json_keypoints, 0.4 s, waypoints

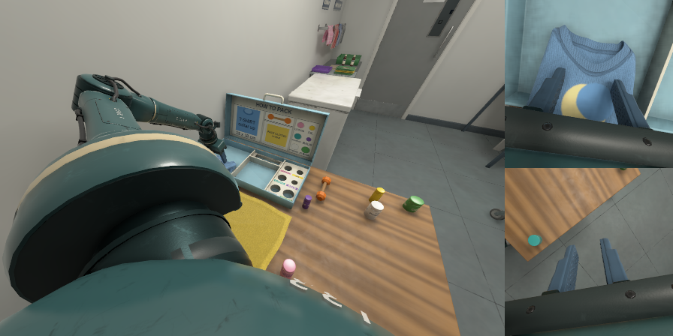R 500 -221 359, 31 34 -89, 94 0 33, 29. L 303 669 64, 24 12 -96, 43 -90 -1, 59. Base. Head 55 42. Camera 77 69 560, 43 61 -67, 82 -57 0
{"right": {"points": [461.8, -261.4, 465.8, 476.2, -220.8, 351.1, 522.9, -220.8, 367.7]}, "left": {"points": [275.0, 655.0, 179.7, 320.4, 633.5, 63.7, 286.6, 705.0, 64.2]}, "base": [0.0, 0.0, 0.000], "head": [0.961, 0.732]}

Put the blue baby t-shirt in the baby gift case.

{"right": {"points": [461.9, -262.4, 465.4, 476.3, -220.7, 351.1, 522.9, -220.9, 367.6]}, "left": {"points": [275.5, 655.7, 169.5, 320.9, 634.1, 53.6, 287.1, 705.6, 54.1]}, "base": [-0.1, 0.0, 0.000], "head": [0.959, 0.732]}
